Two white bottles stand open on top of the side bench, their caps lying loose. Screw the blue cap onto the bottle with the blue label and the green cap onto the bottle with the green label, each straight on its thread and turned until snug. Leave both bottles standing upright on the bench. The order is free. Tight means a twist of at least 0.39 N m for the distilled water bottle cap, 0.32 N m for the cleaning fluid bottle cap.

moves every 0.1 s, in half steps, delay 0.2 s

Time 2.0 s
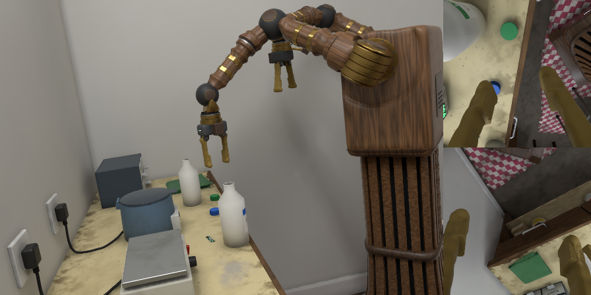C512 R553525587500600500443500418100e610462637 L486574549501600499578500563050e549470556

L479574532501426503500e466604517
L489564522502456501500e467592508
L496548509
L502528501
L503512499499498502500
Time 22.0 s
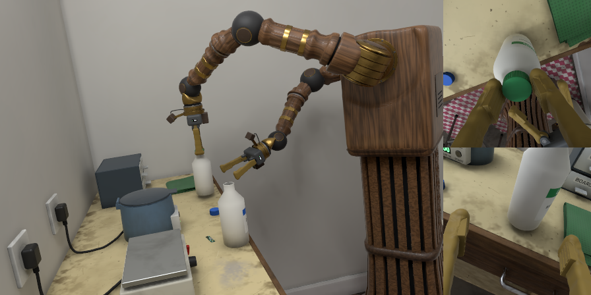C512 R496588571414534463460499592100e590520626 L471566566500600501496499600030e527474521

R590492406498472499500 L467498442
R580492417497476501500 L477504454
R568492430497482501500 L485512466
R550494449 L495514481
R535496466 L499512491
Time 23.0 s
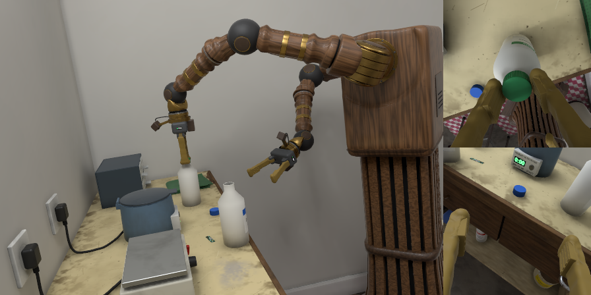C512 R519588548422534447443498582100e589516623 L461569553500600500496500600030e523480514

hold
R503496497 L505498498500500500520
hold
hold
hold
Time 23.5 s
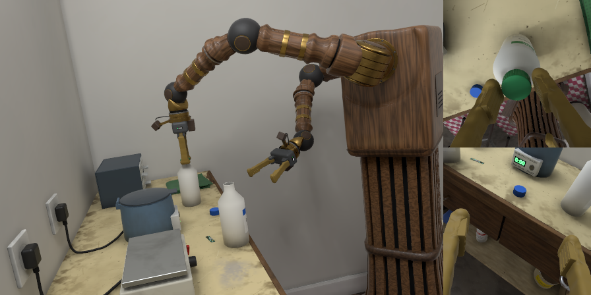C512 R519588547422534447443498582100e589516623 L462569553499600500496500600042e523479514

L504496495
L504482495
L507462494499496502500
L512430485499480502500
L522408470499458502500
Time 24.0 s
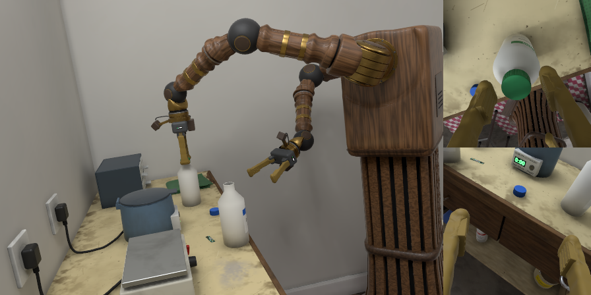C512 R519588547422534447443498582100e589516623 L461568553500600500496500600050e523479514

L538412446500430500500
L551436425500408500500
L560466412500392500500
L562486408500384500500
L561500410501380498500
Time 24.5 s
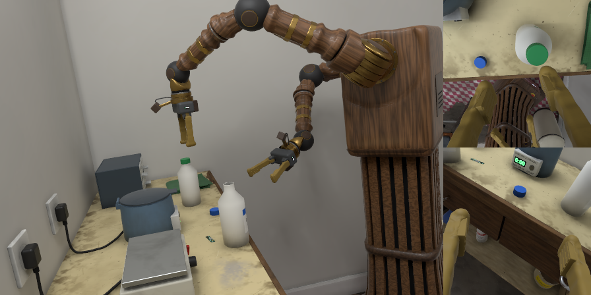C512 R519588547422534447443498582100e589516623 L467553544499600500456499590050e529466507

L557512415499378497500
L551534425499378497500
L541558439498380499500
L529586460498384499500
L518606475498390499500
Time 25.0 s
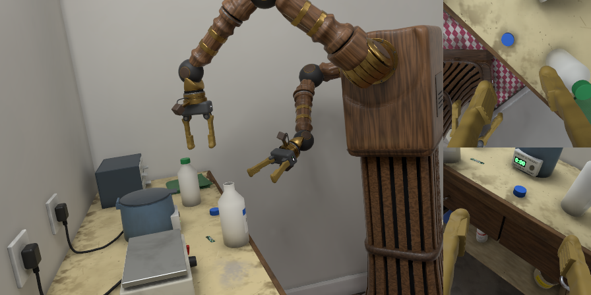C512 R519588547422534447443498582100e589516623 L479555527500600500403500523050e538454501

L509620488500408500500
L505624493499428502500
L503616497499456502500
L503598497
L504570500
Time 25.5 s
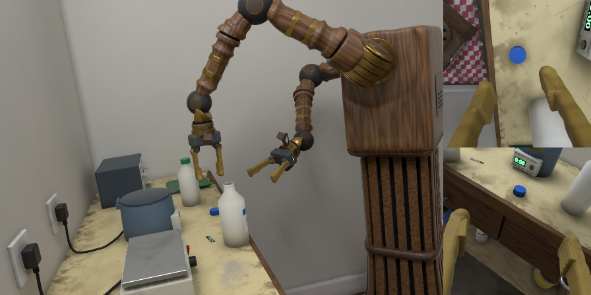C512 R519588548422534447443498582100e589516623 L481579523500600499411500454050e532462510

L503546497
hold
hold
L503500499
hold
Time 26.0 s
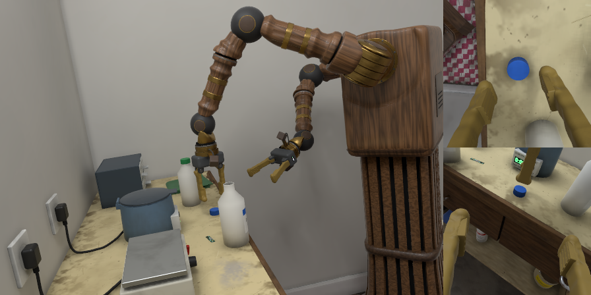C512 R519588547422534447443498582100e589516623 L481592523500600499414499450050e526472513

hold
L503508499
L501518496
L501536496502500501500
L500546496503500499500
L501546496
L503540499
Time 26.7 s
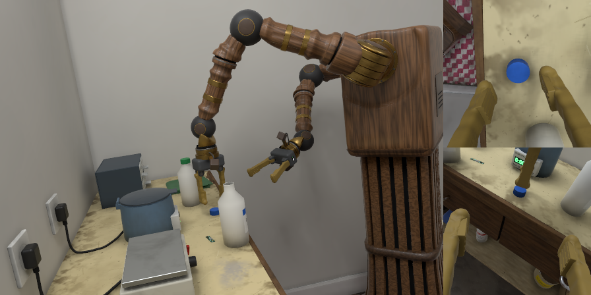C512 R519588548422534447443498582100e589516623 L481595523500600499414499450050e525475513

L503528499
L503518499
hold
L503502497
hold
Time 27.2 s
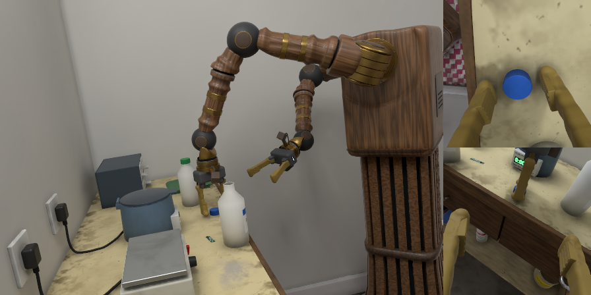C512 R519588548422534447443498582100e589516623 L481603523501600500414501450050e522482513

L505498498500500500460
L503498497500500500460
L503498499500500500460
L503498499500500500467
hold
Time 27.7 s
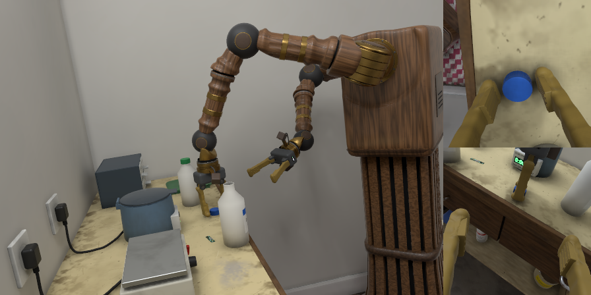C512 R519588547422534447443498582100e589516623 L481604523501600500414501450033e522482513

hold
R503496497500498500500 L503480497
R503496497500496500500 L503460497501494503500
R502496494498494499500 L501428498501472503500
R502498494498494499500 L503404499501444503500
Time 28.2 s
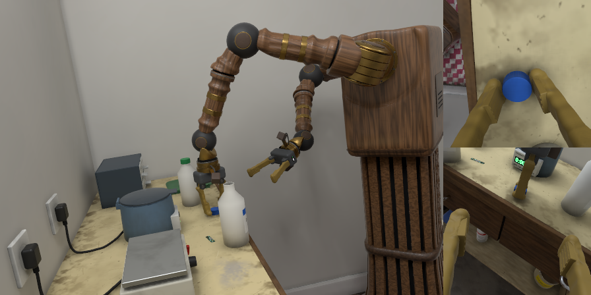C512 R519588547423534446443499582100e589516623 L481603523501600500414501450030e522482513

R502498494498494499500 L501394498501412503500
L503398497503390503500
L502410494502376505500e534462567
L504420491502370505500e535474576
L504428484500368504500
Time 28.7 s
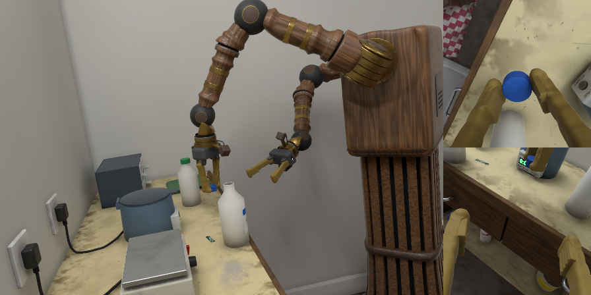C512 R519588547425534443440500580100e589517624 L481584523497600502451500413030e529467515

L507436477500368506500
L509444467498366506500
L512452459496366505500
L513460451496364505500
L514468448494366504500
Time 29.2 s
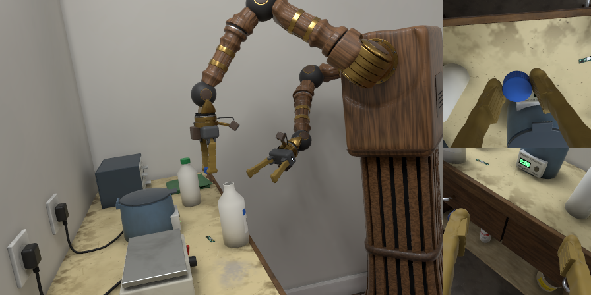C512 R519588547425534443439499580100e589517624 L482569519494600497545500411030e539458527

L516476444494366504500
L518480443493366502500
L519484441494364500500
L519486441494364500500
L519488441494364498500
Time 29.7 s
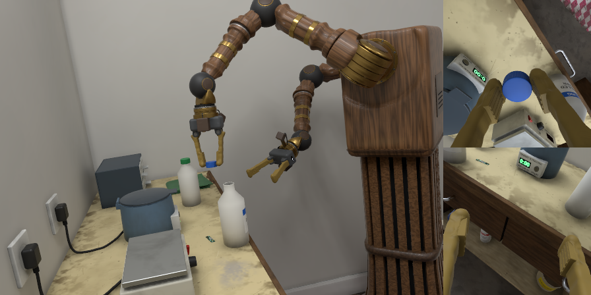C512 R519588547425534443439500580100e589517624 L484564510498599489598500479030e542461539

L520488439494366498500e458570509
L520488437495366496500
L521488435495366496500
L522486433496366494500
L522486427498368493500
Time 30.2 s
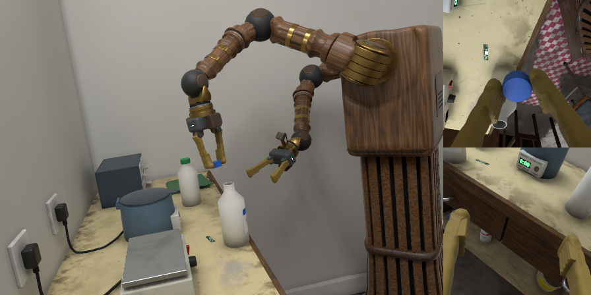C512 R519588547425534443439500580100e589517624 L488561496513599491563499578030e537471542

L522484421500374494500
L525484415500384494500e459534439
L525482415500408496500
L522484421499432497500
L518486438500460500500
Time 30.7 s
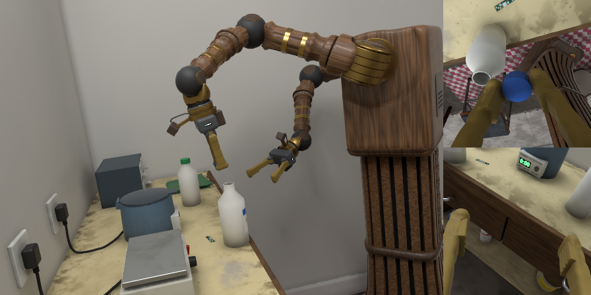C512 R519588547425534443439499580100e589517624 L492558480520598506475499597030e529475531

L513490456500480500500
L509494476
hold
hold
hold
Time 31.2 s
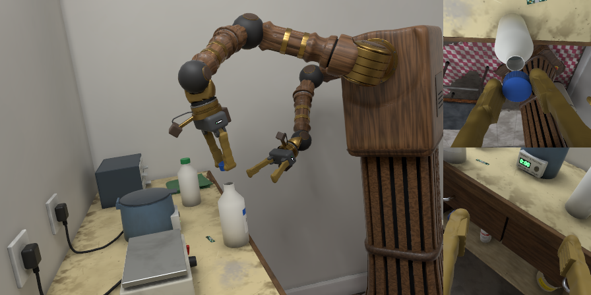C512 R519588547425534443439499580100e589517624 L495556470518598511453499588030e526476521

L501510498
L496522499497500501500
L496534499
L498538499
L503534499
L505528498
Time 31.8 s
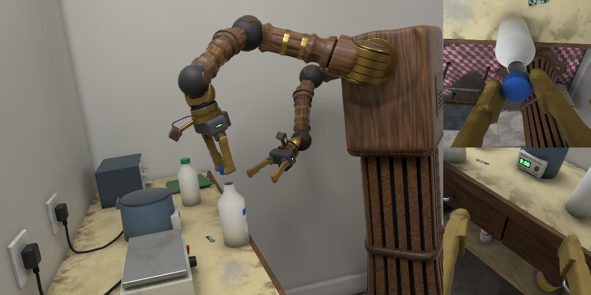C512 R519588547425534443439500580100e589517624 L494559469519598510453500588030e525478521

L505520498
L504514500
L506508502
L508504501499500502500
L508502501496500509500
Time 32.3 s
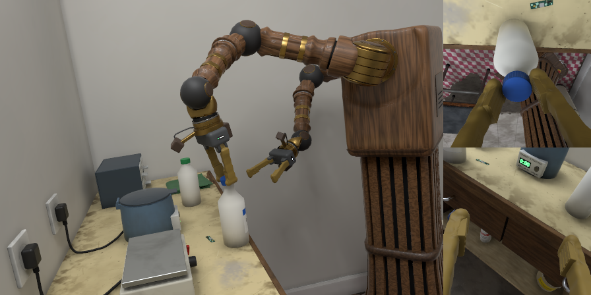C512 R519588547425534443439499580100e589517624 L495565470518598510453500588030e524480520

L508502501491500518500e508504540
R503496497 L506502500486500525500
L504504500485500526500
L501506498488500521500
L501506496492500514500
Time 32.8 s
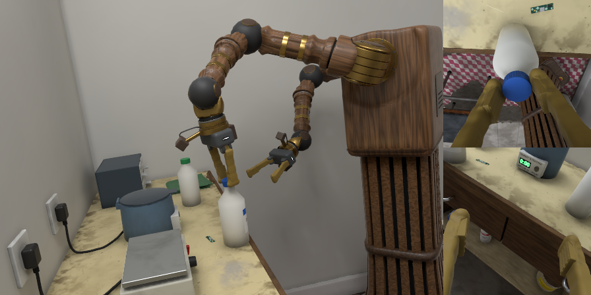C512 R519588547425534443439499580100e589517624 L495566470512599507453500588030e525479524

L500506496
L501506496
hold
hold
hold
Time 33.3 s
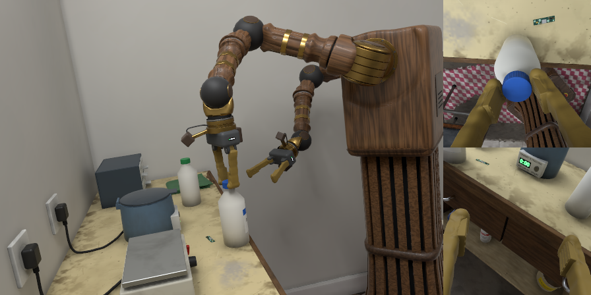C512 R519588547425534443439500580100e589517624 L495568470500600500453500588030e527477528

L503504497
L503508497500502500500
L503508497500516500500
L503510497500534500500
L503510497501558498500
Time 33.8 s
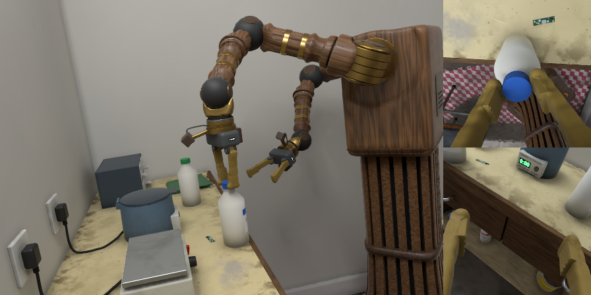C512 R519588547425534443439500580100e589517624 L495568470500600500453500588030e527477527

L503510497501578498500
L503512497501600498500
L503510497500616500500
L503510497501626498500
L503510497501630498500
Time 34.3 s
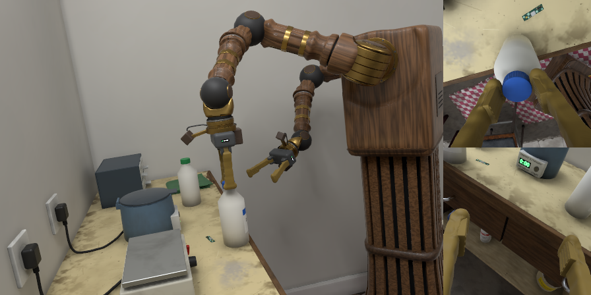C512 R519588547425534443439500580100e589517624 L495568470500600500493500600030e528473525

L503512497501630498500
L503512497500630500500
L503510497501630498500
L503510497501630498500
L503510497501630498500
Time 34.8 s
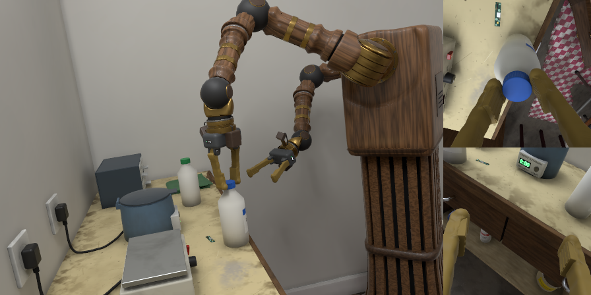C512 R519588547425534443439500580100e589517624 L495568470500600499569501572030e531465516

L503510497501630498500
L503510497501630498500
L503510497501630498500
L503510497501630498500
L503510497501630498500
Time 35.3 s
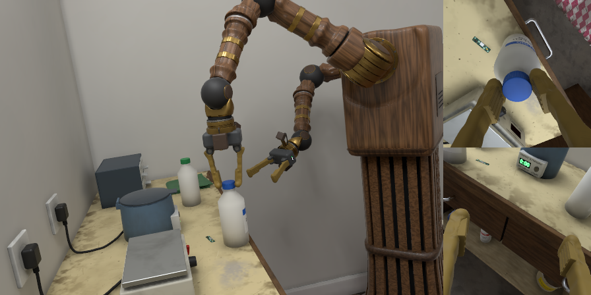C512 R519588547425534443439500580100e589517624 L495568470499600499597500477030e535458505

L503510497499630497500
L503510497498630499500
L503510497500630500500
L504510495501630498500
L503510497499630497500
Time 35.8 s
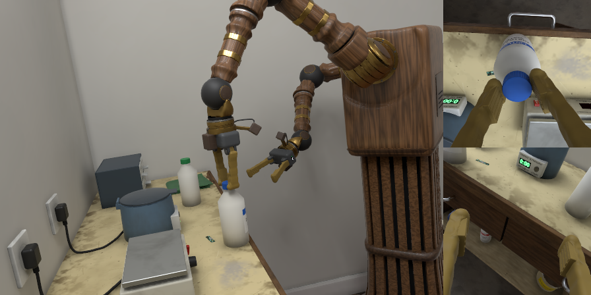C512 R519588547425534443439500580100e589517624 L495568470499600500538500407030e539454492

L503508497498630499500
L503508497500630500500
L504510495500630500500
L504510495500630500500
L503508497500630500500
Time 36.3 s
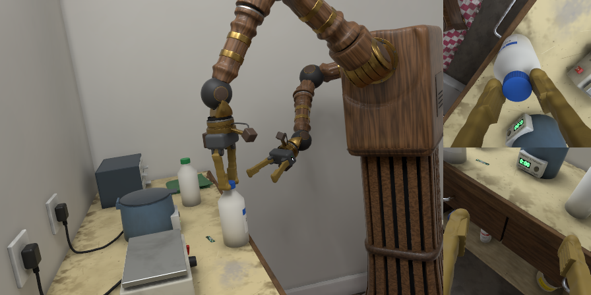C512 R519588547425534443439500580100e589517624 L495569470500600500447500415030e544454480

L503508497500630500500
L503510497500622500500
L503510497500612500500
L503510497500596500500
L503510497500582500500
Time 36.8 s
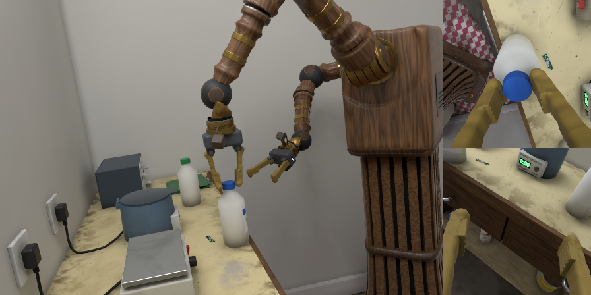C512 R519588547425534443439499580100e589517624 L495569470500600500400500492030e548456468

L504508495500568500500
L504510495500558500500
L503510497500540500500
hold
hold
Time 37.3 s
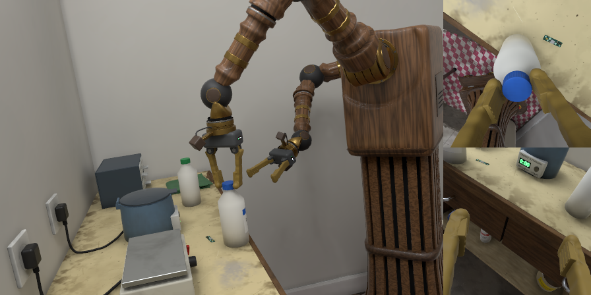C512 R519588547425534443439500580100e589517624 L495569470500600500413500549030e551459461

hold
L503502497
L504494500e475504525
L509484514e475490542
L514476536e473478563
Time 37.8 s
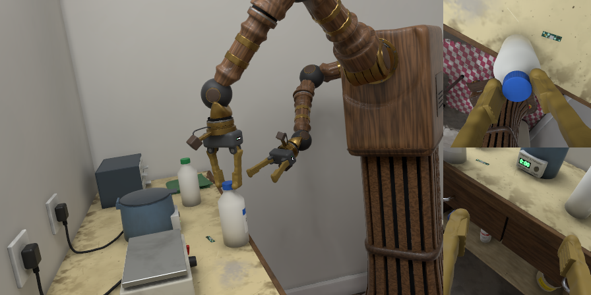C512 R519588547425534443439499580100e589517624 L495569470500600500418500557030e551459460

L522476564e469472578
L527486586e466474586
L530492598
L533494603
L534494606
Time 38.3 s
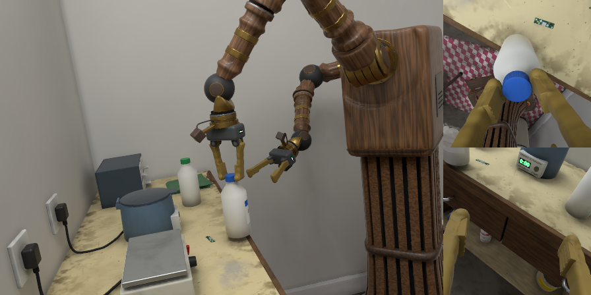C512 R519588547425534443439499580100e589517624 L497566477500600500418500557030e550453470

L534496606
L532496605
L533496603
L532496605
L534496606
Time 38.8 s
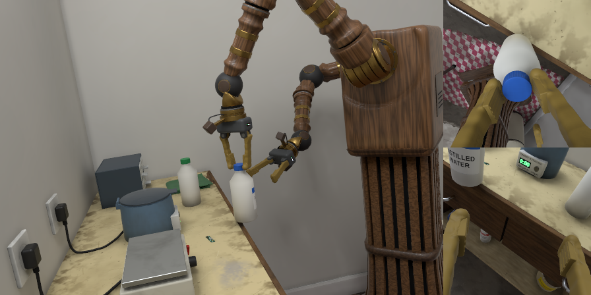C512 R519588547425534443439499580100e589517624 L503566500500600499418500557030e548447486

L532496605
R501496496 L533496603
R497496492 L531496602
R489496485498498499500 L530496598
R479496477 L527496586
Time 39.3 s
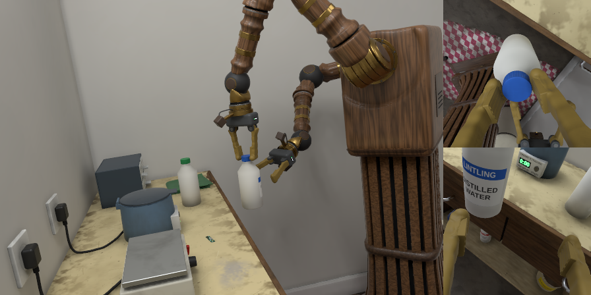C512 R519588547425534443439500580100e589517624 L510566522500600499418501557030e548445503

R474496473 L524496570
R478496474 L517496550
R484496481 L511496532
L507496516
R498496493500500500500 L504496506
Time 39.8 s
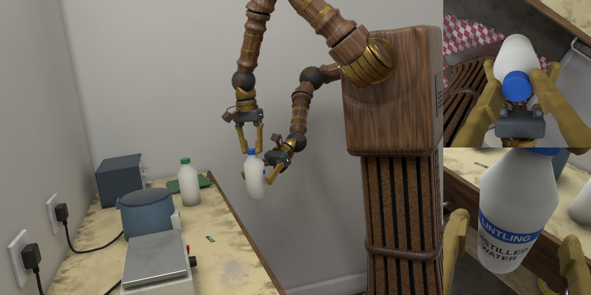C512 R514588543426534442439500579100e588519620 L516566542500600500418500557030e550445516

hold
R504494495500500500460
R504494495500500500460
R506494496500500500460
R503496497500500500460
